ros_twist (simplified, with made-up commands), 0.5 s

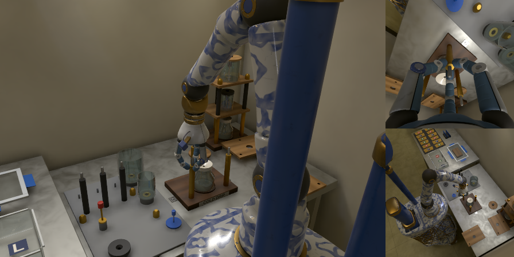R 402 -15 144, 2 -1 -100, 99 15 2, 12, tips 0 -14 145, 12 7 146, -12 7 145. Base. Camera -299 462 676, 75 -51 -43, -55 -84 3

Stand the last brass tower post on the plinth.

twist: {linear: {x: 0.000, y: 0.000, z: -0.001}, angular: {x: 0.02, y: 0.00, z: -2.07}}
gripper: {position: 0.000}
thumb: {thumb_x: 0.000, thumb_y: 0.000, thumb_z: 0.000}
index: {index_x: 0.000, index_y: 0.000, index_z: 0.000}
middle: {middle_x: 0.000, middle_y: 0.000, middle_z: 0.000}
cmd_vel: {linear: {x: 0.000, y: 0.000}, angular: {z: 0.000}}
